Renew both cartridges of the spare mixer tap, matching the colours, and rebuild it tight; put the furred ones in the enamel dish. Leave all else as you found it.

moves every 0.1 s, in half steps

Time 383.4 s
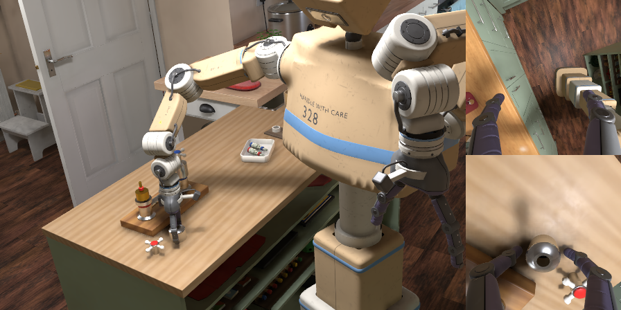C527 R433748615500600500501500400068t500457646i500542646e452640650 L558633429498600499441500581126t500575646i500426647e600566466

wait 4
Rt500506500i500495500
hold
Ri500495500
Rt500505500i500495500
Ri500495500
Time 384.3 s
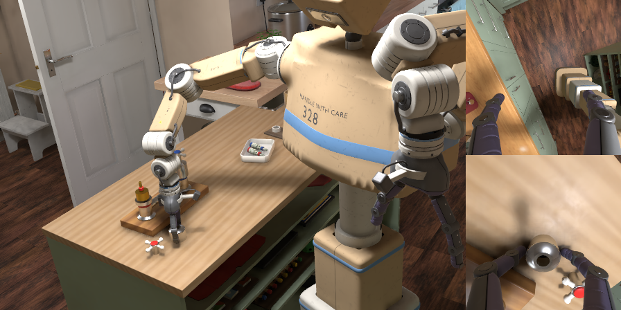C527 R433748615500600500501500400055t500464646i500536646e452640650 L558633429498600499441500581126t500575646i500426647e600566466

Rt500504500i500495500
Rt500504500i500495500
Rt500504500i500495500
Rt500502500
Rt500507499i500488498
Rt500512497i500481495
Rt500513497i500481495
R503496501t500515496i500479494
R503486501t500515497
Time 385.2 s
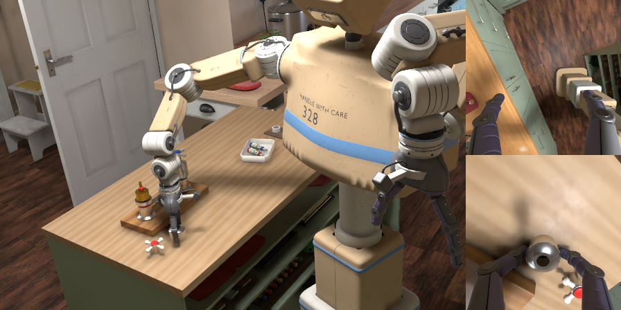C527 R433748615500600500501500400046t500468646i500531646e452640650 L558633429498600499441500581126t500575646i500426647e600566466

R501472502
R501456502500502500500
R499442503500504500500
R493422508500508500500
R484410516500512500500e502454524
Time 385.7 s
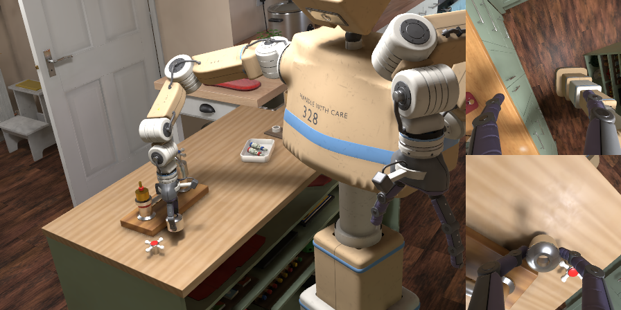C527 R432736616500600500498500400046t500468646i500531646e452634655 L558633429498600499441500581126t500575646i500426647e600566466

R468408529500512500500e501452522
R458414540499512498500
R450424546501512497500
R442428551502512499500
R441432554500512500500
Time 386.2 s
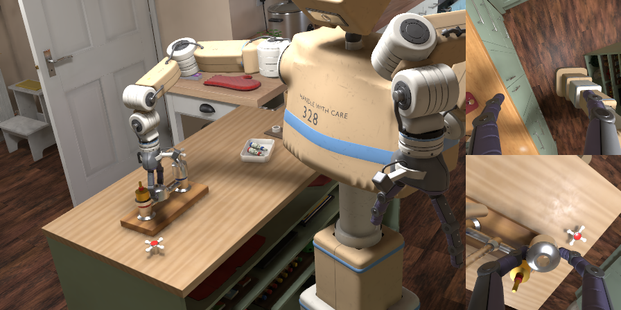C527 R420714626500600500486500401046t500468646i500531646e454623661 L558633429498600498441500581126t500575646i500426647e600567466

R443434553500512500500e498462492
R450444549503512501500e492460477
R453454543503512501500e489464476
R470482528501508502500
R487508514501506502500
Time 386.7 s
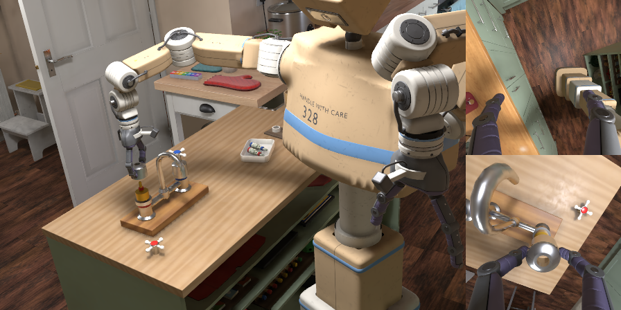C527 R407703638500600499476499403046t500468646i500531646e453616659 L557633429498600499441500581126t500575646i500426647e600567466

R498514505
hold
hold
hold
hold
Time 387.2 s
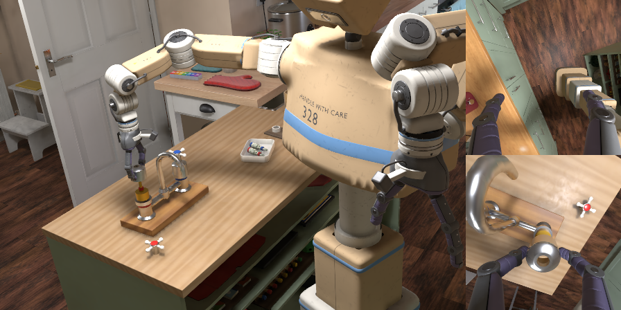C527 R406705638500600500475500403046t500468646i500531646e452617659 L557633429498600498441500581126t500575646i500426647e600567466

R504508500
R504524500
R503538498
R504546500
R504544500
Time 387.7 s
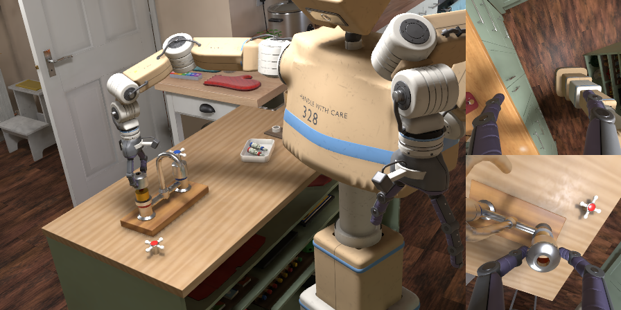C527 R406713638500600500475500403046t500468646i500531646e452620657 L557633429498600498441500581126t500575646i500426647e600567466

R503536501
R503530501
R504528500
R504526500
R504522500
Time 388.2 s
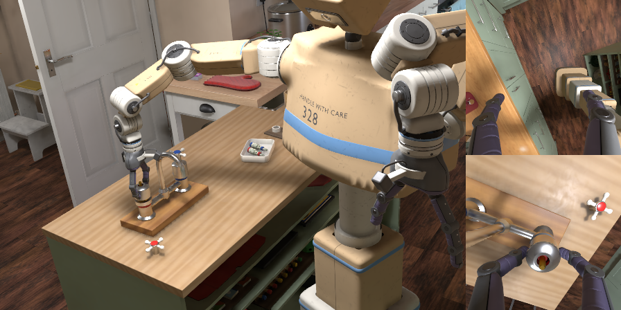C527 R406722638500600500475500403046t500468646i500531646e451625655 L557633429498600498441500581126t500575646i500426647e600567466

R503512501
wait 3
Rt500511497i500484496
Rt500504499i500495499
Rt500499500i500501500
Rt500497500i500503500
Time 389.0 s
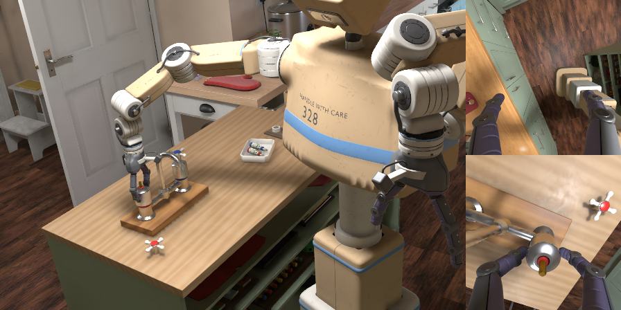C527 R406724638500600500475500403049t500467646i500533647e451626654 L558633429498600498441500581126t500575646i500426647e600567466

Rt500495500i500505500
Rt500493500i500507500
Rt500495500
Rt500498500i500503500
R504494500
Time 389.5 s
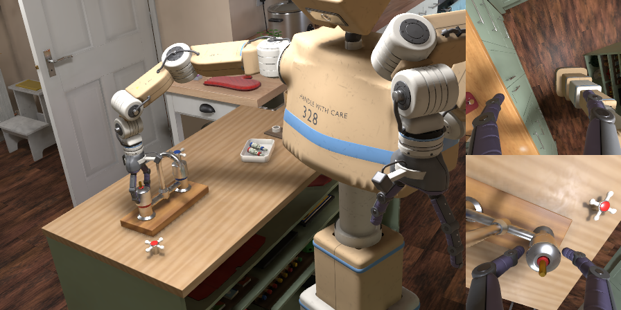C527 R406724638500600500475500403062t500460646i500539647e451626654 L557633429498600498441500581126t500575646i500426647e600567466

R502484499
R502468499
R503446501
R506428499
R507430489500494500500
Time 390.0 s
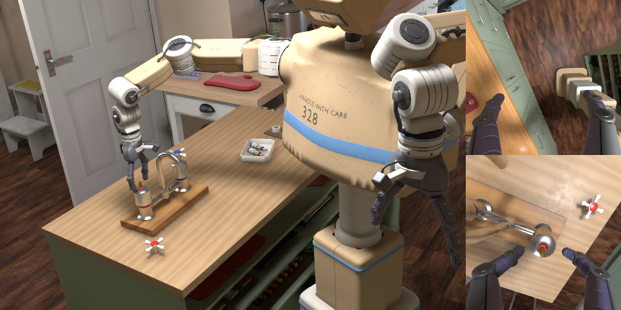C527 R406712638500600500475499403062t500460646i500539647e452621658 L557633429498600498441500581126t500575646i500426647e600567466

R510446473502490499500
R517474449502486499500
R522498425500484500500e487490466
R527512409500482500500
R528514404500480500500
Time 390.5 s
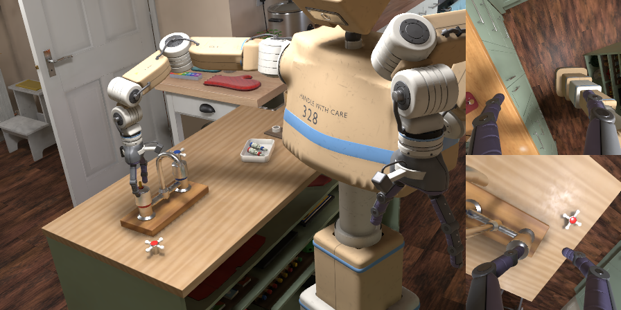C527 R411710621500600501489501401062t500460646i500539647e450617653 L557633429499600499441500581126t500575646i500426647e600566466

R531522404499478498500
R530532407499478498500
R525550422498478501500
R520570438498476501500
R512582464500478500500
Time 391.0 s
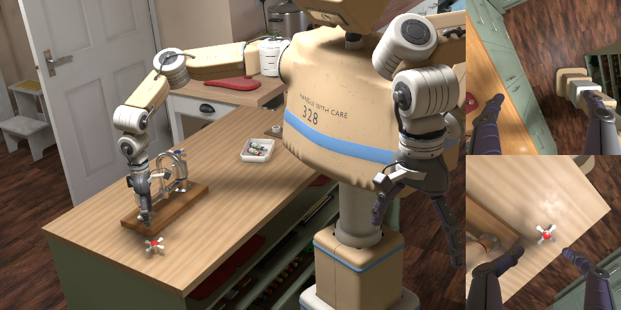C527 R417724600500600501511500401062t500460646i500539647e446624637 L558633429498600499441500581126t500575646i500426647e600566466

R507580484498480501500
R504562495498486501500
R503538501498492501500
R502516503
hold
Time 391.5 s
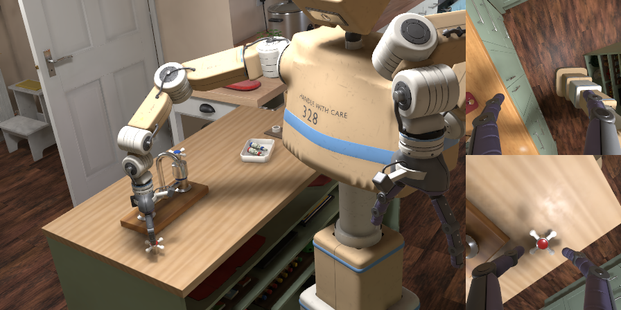C527 R417736598500600500519500402062t500460646i500539647e447633631 L558633429498600499441500581126t500575646i500426647e601566466

hold
hold
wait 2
R503506501t500505500i500495500
R503516501
R501528502500502500500t500505500i500495500
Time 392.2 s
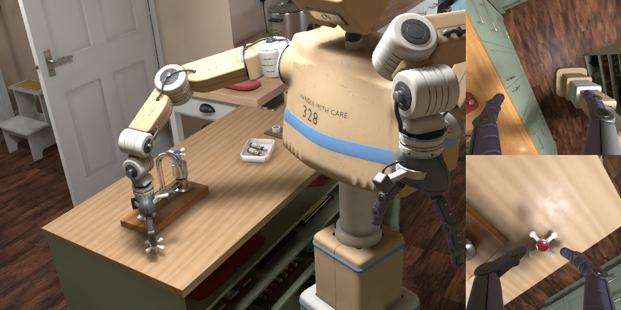C527 R417739599500600500519500402054t500465646i500535647e447634630 L558633429498600499441500581126t500575646i500426647e600566466

R500534500t500505500i500495500
R503530501t500501500i500499500
R503522501t500504499i500493499
Rt500502500i500497500
Rt500505500i500493499
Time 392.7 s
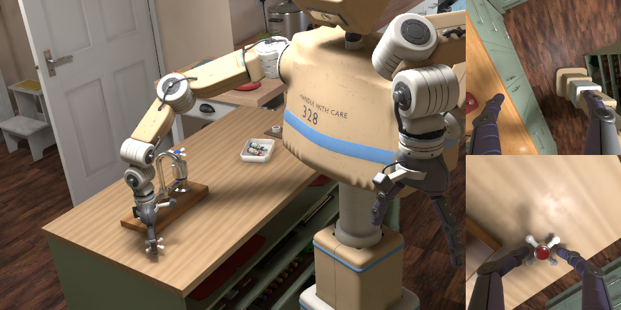C527 R417745598500600500518500402043t500469646i500529646e448639627 L558633429498600499441500581126t500575646i500426647e600566466

Rt500499500i500500501
Rt500499500i500501500
hold
R502498503
hold
R500500504
hold
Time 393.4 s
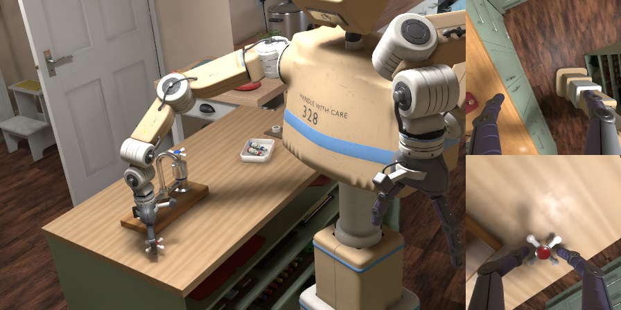C527 R417745599500600500518500402044t500469646i500530646e448639627 L558633429498600499441500581126t500575646i500426647e600566466

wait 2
Rt500504500i500496500
hold
Rt500504500i500496500
Rt500504500i500496500
Rt500504500i500496500
Rt500504500i500496500
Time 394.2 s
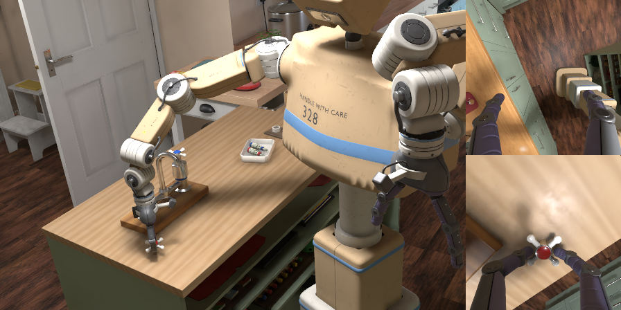C527 R417745599500600500518500402031t500476646i500523646e448639627 L558633429498600499441500581126t500575646i500426647e600566466

Rt500504500i500496500
Rt500504500i500496500
Rt500504500i500496500
R504496502t500499500i500500501
Rt500513495i500479492
Rt500527486i500460477
Rt500537478i500450463
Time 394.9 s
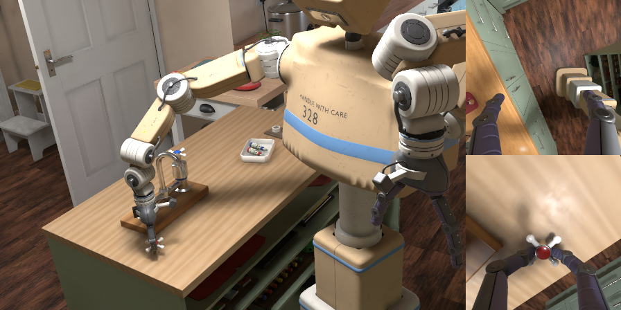C527 R417745599500600500518500402020t500481645i500518646e448639627 L558633429498600499441500581126t500575646i500426647e600566466

Ri500452464
R503490501i500451464
R503476501
R502460503e492470507
R502448508
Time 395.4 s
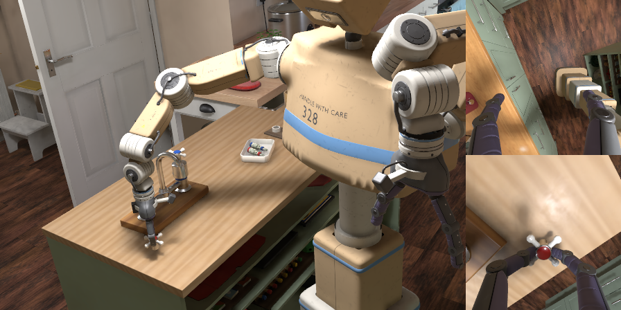C527 R417740599500600500519500402019t500482644i500518646e447636629 L558633429498600499441500581126t500575646i500426647e600566466

R498440522
R492438539
R487434558
R483428572
R482424577
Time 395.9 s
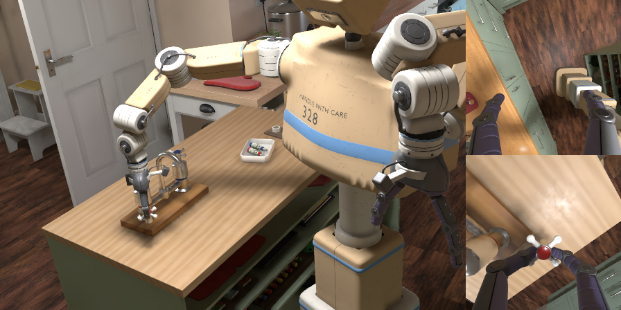C527 R413723612500600500518500402019t500482644i500518646e447625642 L558633429498600499441500581126t500575646i500426647e600566466

R480422578
R480420578502498499500
R482420577
R482426574
R483432572
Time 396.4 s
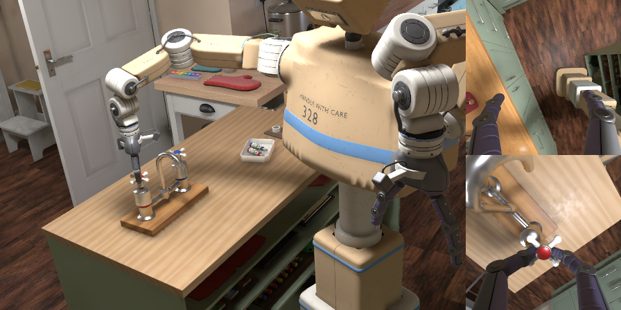C527 R407703633500600500519500402019t500482644i500518646e451616656 L558633429498600499441500581126t500575646i500426647e600566466

R488456555
R494494531
R500512512
R502508503501498502500
hold
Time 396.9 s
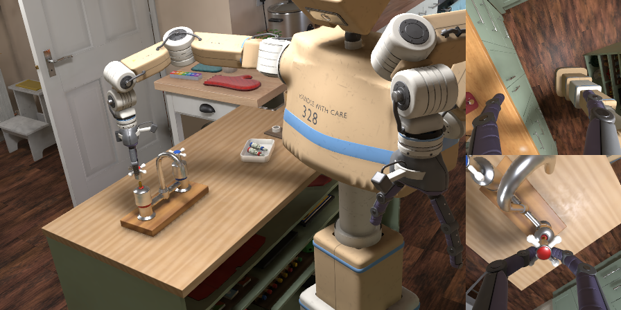C527 R405702639500600500520500402019t500482644i500518646e452615658 L557633429499600499441500581126t500575646i500426647e600566466

hold
hold
hold
hold
R504494495
hold
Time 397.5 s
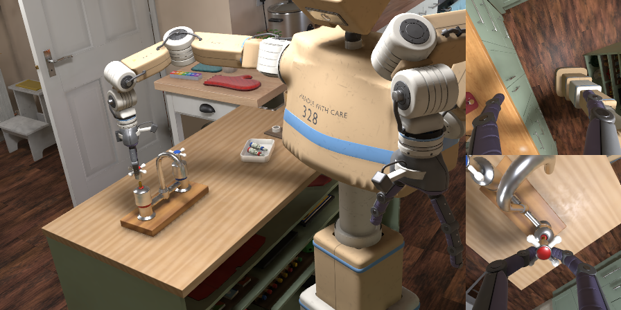C527 R405702638500600500520500402019t500482644i500518646e452615658 L557633429498600498441500581126t500575646i500426647e600566466

hold
R504496500
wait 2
R504504500
R504514500
R504518500
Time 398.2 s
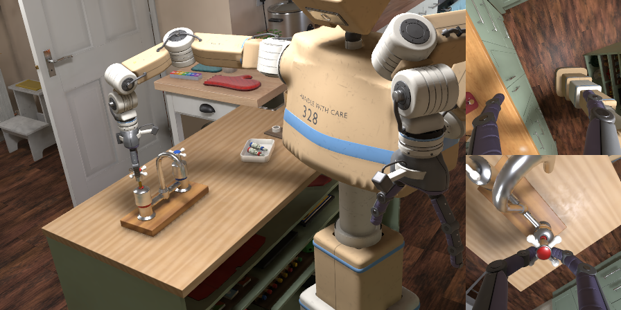C527 R406704638500600500520500402019t500482644i500518646e452615658 L557633429498600498441500581126t500575646i500426647e600566466

R504518500
R504520500e496502489
R503522501
R503526501
R504530500
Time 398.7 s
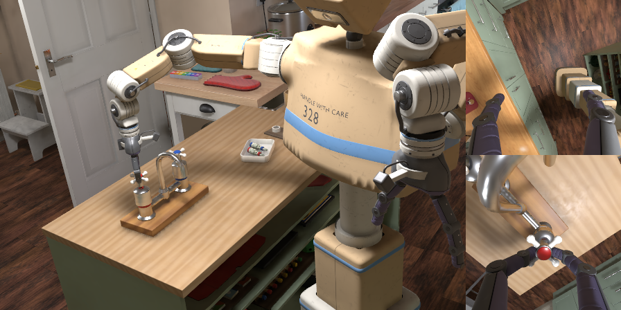C527 R406710638500600500520500402019t500482644i500518646e452617657 L558633429498600499441500581126t500575646i500426647e600566466

R504524500
R504514500
hold
hold
R504512500
R504514500
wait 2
R504514500499500498500
hold
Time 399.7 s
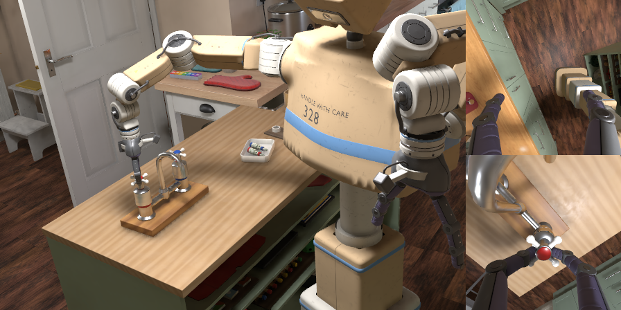C527 R406711638500600500520500402019t500482644i500518645e451618656 L558633429498600499441500581126t500575646i500426647e600567466

hold
R504508500
R504502500
R504498500
R504494500
R504492500
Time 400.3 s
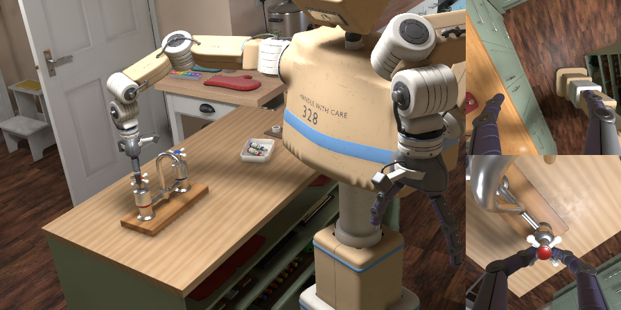C527 R406711639500600500520500402019t500482644i500518646e452618657 L557633429498600498441500581126t500575646i500426647e600566466

hold
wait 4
Rt500519492i500471486
Rt500499500i500499500
Rt500498500i500502500
R504496500t500497500i500504500
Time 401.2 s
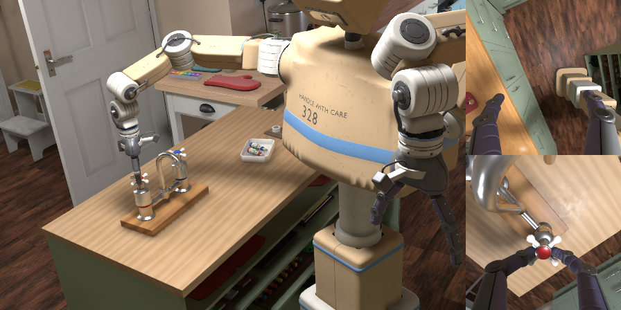C527 R406710638500600500520500402024t500480645i500520646e452617657 L557633429498600498441500581126t500575646i500426647e600566466

Rt500490500i500511500
Rt500480501i500519500
Rt500485501i500515500
Ri500508500
hold
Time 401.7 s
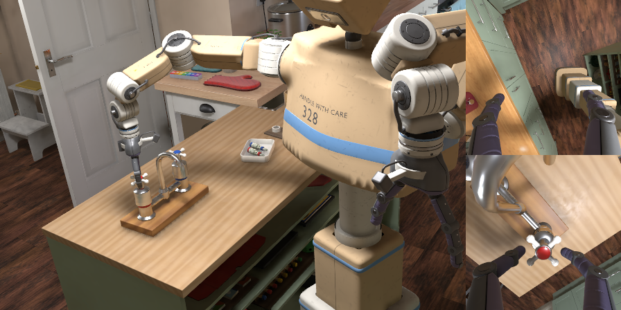C527 R406710638500600500520500402059t500462646i500537646e452617657 L557633429498600498441500581126t500575646i500426647e600566466

Ri500501500
R504490500
R504478500
R502458499
R502434499
R504420500
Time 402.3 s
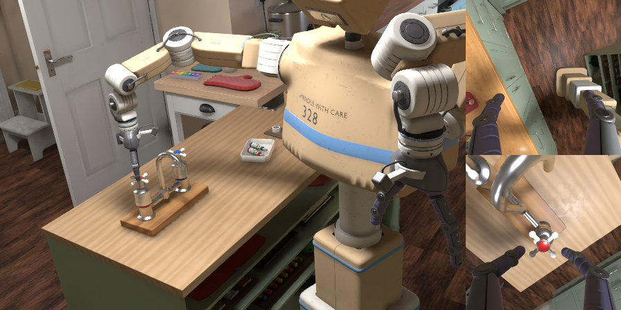C527 R406702638500600500520500402060t500462646i500538646e453614658 L557633429498600498441500581126t500575646i500426647e600566466

R504416500
R503428501
R502446499
R504470500
R504488500
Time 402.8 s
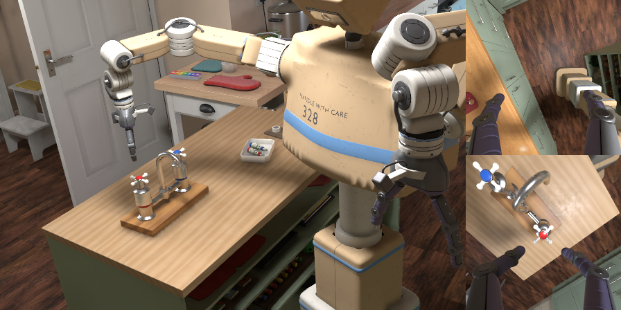C527 R406687638500600500520500402060t500462646i500538646e454608659 L558633429498600499441500581126t500575646i500426647e600566466

hold
hold
hold
hold
hold
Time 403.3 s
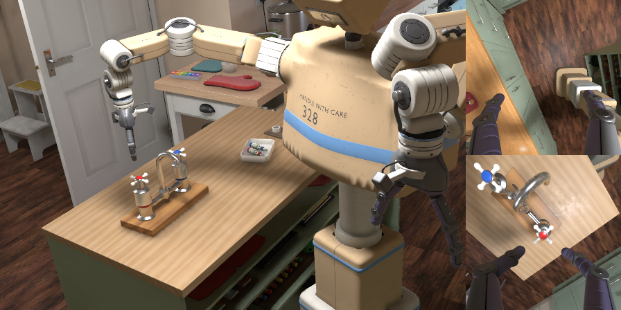C527 R406687638500600500520500402060t500462646i500538646e454608659 L557633429498600498441500581126t500575646i500426647e600566466

hold
hold
hold
hold
hold
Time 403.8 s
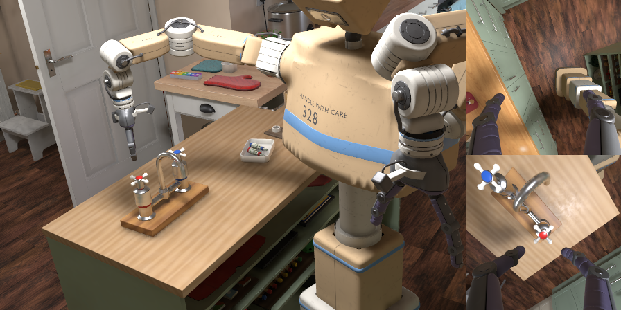C527 R406687638500600500520500402060t500462646i500538646e454608659 L557633429498600498441500581126t500575646i500426647e600566466

done
